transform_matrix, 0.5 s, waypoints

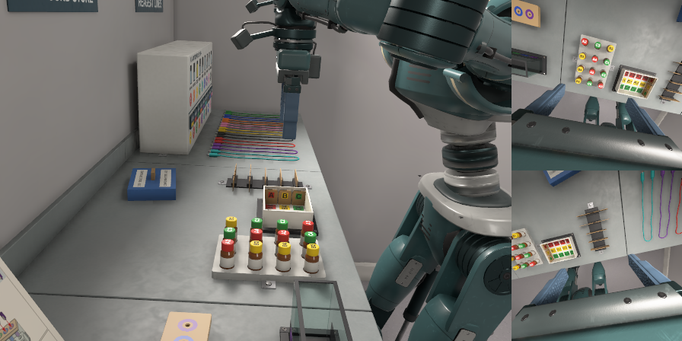R 373 -190 307, 0 0 -100, 0 -100 0, 110. L 379 178 254, 0 0 -100, 0 -100 0, 110. Base. Camera 429 939 426, 0 -95 -32, -100 -2 5
right matrix: 1.000 0.000 -0.003 0.373 0.000 -1.000 0.001 -0.190 -0.003 -0.001 -1.000 0.307; gripper: 0.110
left matrix: 1.000 0.002 -0.003 0.379 0.002 -1.000 0.000 0.178 -0.003 0.000 -1.000 0.254; gripper: 0.110
base: 0.000 0.000 0.000

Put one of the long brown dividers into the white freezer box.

right matrix: 1.000 0.000 0.000 0.371 0.000 -1.000 0.000 -0.190 0.000 0.000 -1.000 0.308
left matrix: 1.000 0.001 0.000 0.377 0.001 -1.000 0.000 0.178 0.000 0.000 -1.000 0.255
base: 0.011 -0.002 -0.003
